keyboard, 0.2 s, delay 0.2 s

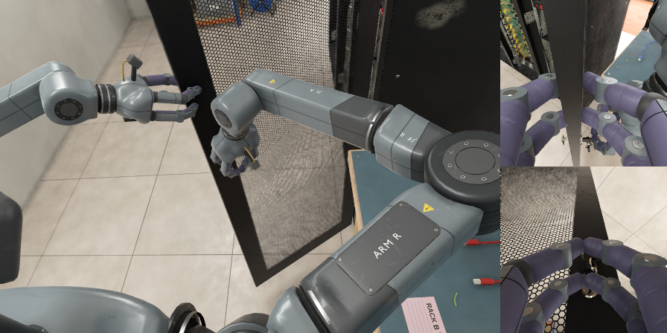R -150 687 608, -19 94 28, -83 0 -56, 0, tips 22 -7 177, 22 8 177, -22 9 176, -22 -7 176. L -211 475 638, 76 47 45, 52 -1 -86, 0, tips 22 5 174, 22 -12 175, -22 -13 174, -22 4 174. Camera 854, -12 75 65, 99 16 0

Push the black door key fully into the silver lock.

R> a1 w1 thumb 0 -1 0
